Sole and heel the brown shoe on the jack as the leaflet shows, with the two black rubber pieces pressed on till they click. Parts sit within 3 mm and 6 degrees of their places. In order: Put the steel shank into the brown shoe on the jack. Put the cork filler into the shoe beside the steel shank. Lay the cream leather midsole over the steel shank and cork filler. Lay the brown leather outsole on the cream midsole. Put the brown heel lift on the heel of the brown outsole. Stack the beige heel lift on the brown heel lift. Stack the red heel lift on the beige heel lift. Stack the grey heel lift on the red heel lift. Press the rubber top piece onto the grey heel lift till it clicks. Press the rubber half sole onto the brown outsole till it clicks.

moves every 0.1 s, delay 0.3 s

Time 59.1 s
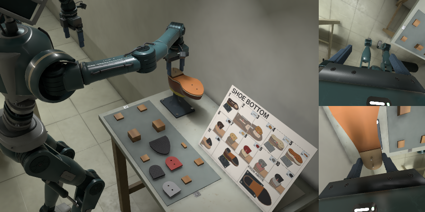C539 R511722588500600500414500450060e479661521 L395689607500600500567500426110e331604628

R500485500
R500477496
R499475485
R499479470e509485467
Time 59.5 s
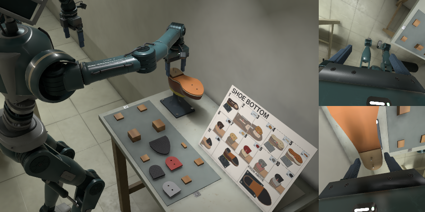C539 R511722588500600500413500450069e479661521 L396689607500600500567500426110e331604628

R499485453
R498493441500499500500
R498500435
R498506435
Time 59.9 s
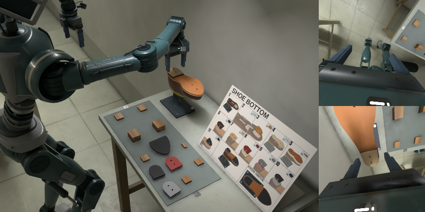C539 R511712582500600500413500450069e481656513 L396689607500600500567500426110e331604628

R497511435
R497515437
R498519437499499500500
R498523439
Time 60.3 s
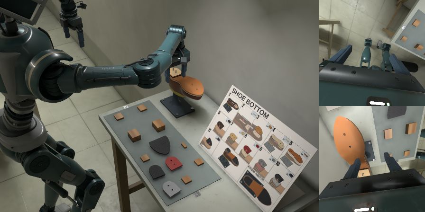C539 R510711557500600501414501449069e483655486 L396689607500600500567500426110e331604628

R498526441
R498529442
R498532444
R498536446
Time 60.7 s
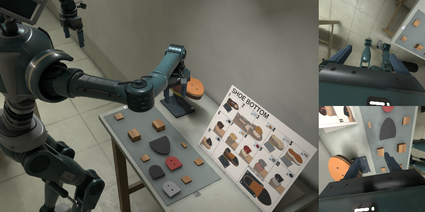C539 R508719530500600501414501449069e477660462 L396689607500600500567500426110e331604628

R498539448
R498542452
R499544458499499500500
R499543467
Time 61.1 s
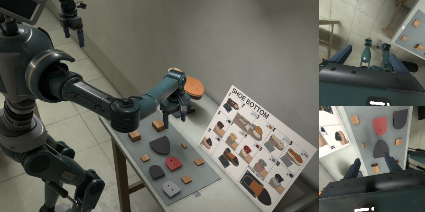C539 R507732507500600500414500449069e466664445 L396689607500600500567500426110e331604628

R500536479
R500524490
R500511497
hold
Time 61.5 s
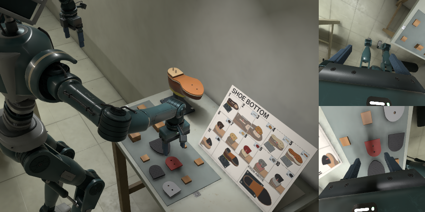C539 R506751489500600500415500448069e460665438 L396689607500600500567500426110e331604628

hold
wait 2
R500507500
R501515500
R501519500500501500500
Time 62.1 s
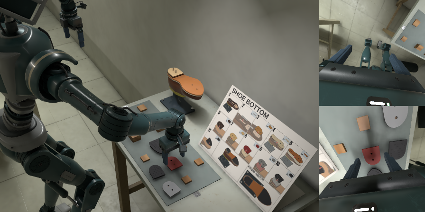C539 R506757486500600500415500448069e461665439 L396689607500600500567500426110e331604628

R501516500
R499510500
hold
hold
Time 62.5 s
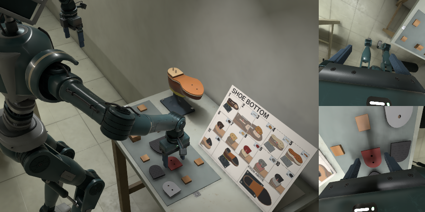C539 R506762486500600500415500448069e462666441 L396689607500600500567500426110e331604628

hold
R501499500500500500479
hold
R500500500
hold
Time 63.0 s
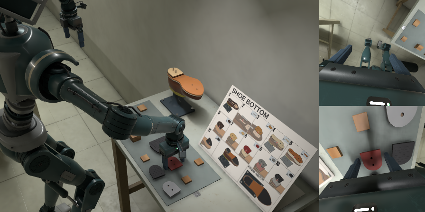C539 R506764486500600500414500448069e463667442 L396689607500600500567500426110e331604628

hold
hold
R500494501500500500491
R500482503
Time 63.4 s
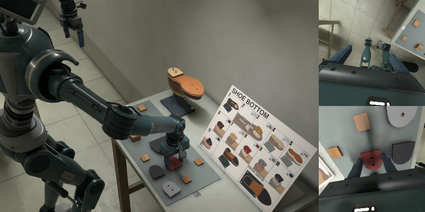C539 R506764486500600500414500448055e463667442 L396689607500600500567500426110e331604628

R501468512
R501455524
R501450536
R501451544
R502454550
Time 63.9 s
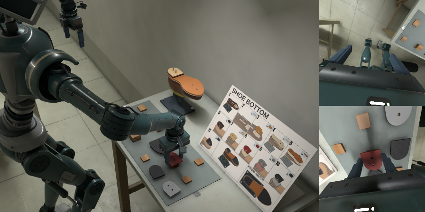C539 R506757488500600500414500449054e462666440 L396689607500600500567500426110e331604628

R502457553e523491529 Le500500499
R502461555
R503463557
R501468560
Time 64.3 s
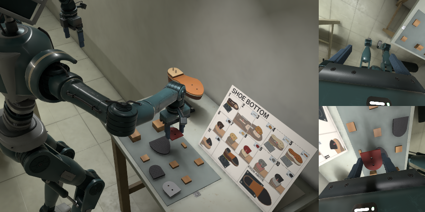C539 R507736506500600500414500448054e466665445 L396689607500600500567500426110e331604628

R502471562501500500500
R502475564
R502480564
R503484565e509488562
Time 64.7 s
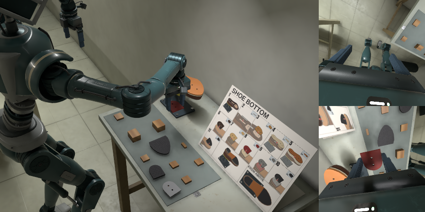C539 R508721529500600499414500449054e477660462 L396689607500600500567500426110e331604628

R503489567
R503495566
R502503564
R502508554501501500500
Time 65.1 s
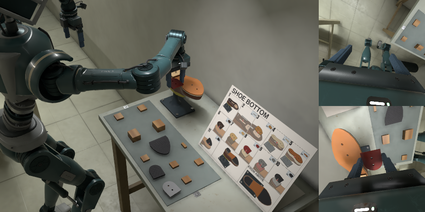C539 R510712557500600500414500449054e483655487 L396689607500600500567500426110e331604628

R501512539
R501511521
R501507508
hold
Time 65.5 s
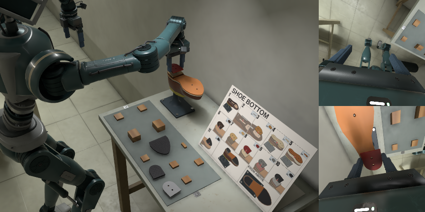C539 R511712583499600500414499449054e481655514 L396690607500600500567500426110e331604628

hold
hold
R500502499
R501504499
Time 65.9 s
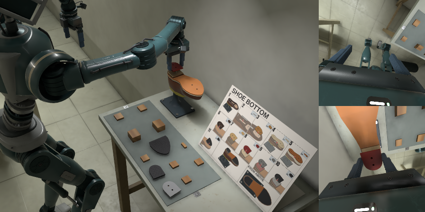C539 R511715589500600501414500449054e479657521 L396689607500600500567500426110e331604628

R501505499
R501506499
R500506499
R500506500
R500505500
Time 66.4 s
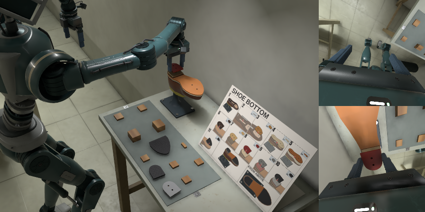C539 R511716588500600501414500449054e479658520 L396689607500600500567500426110e331604628

R500506500
R500506500
R500505500
R500503500
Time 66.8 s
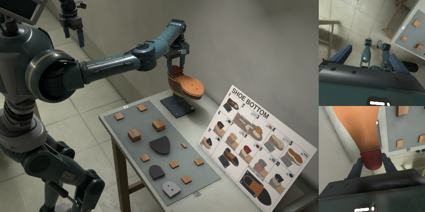C539 R511719588500600500414500449054e479659520 L396689607500600500567500426110e331604628

hold
hold
R500500500500500500513
hold
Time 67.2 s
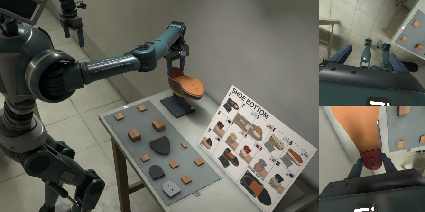C539 R511721588500600501414500449054e479660520 L396689607500600500567500426110e331604628

hold
hold
hold
R500493499
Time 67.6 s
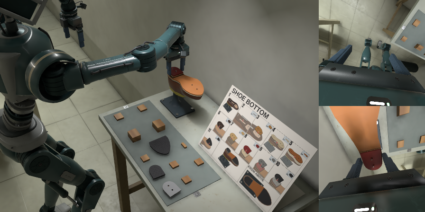C539 R511721588500600500414500449064e479660520 L396689607500600500567500426110e331604628

R500483498
R499479485
R498484467
R498491448499499500500
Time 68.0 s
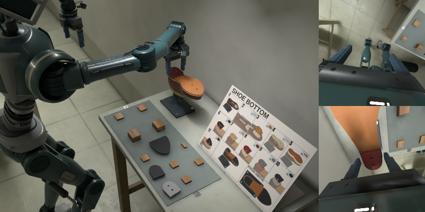C539 R511720588500600500414500449067e479659520 L396690607500600500567500426110e331604628

R498496437
R497500432500498500500
R496503431e497499432
R496507431500498501500
